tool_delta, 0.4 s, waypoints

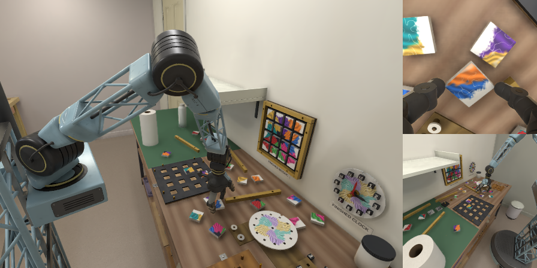R 85 707 763, 3 100 5, 50 -6 86, 71, tips 0 -48 176, 30 111 168, 0 46 178, -30 113 167. Base. Camera 1734, 0 42 91, 100 -1 0

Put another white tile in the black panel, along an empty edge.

R560539479501498556485t500504499i500503497m500493499r500494504
